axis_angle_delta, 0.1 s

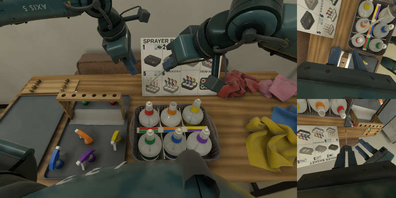R 436 48 1154, 38 55 -75, -69 71 17, 9. L 469 169 1106, 25 -24 -94, -93 -31 -17, 36. Base. Head 15 48. Camera 105 20 1377, 65 17 -74, 26 -97 0

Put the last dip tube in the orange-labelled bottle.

right position: 0.7 -0.6 0.1; rotation: -0.86 0.50 -0.06 8.5; gripper: 0.7
left position: 0.7 1.8 -1.8; rotation: 0.06 0.10 0.99 19.1
base: 0.0 0.0 0.0
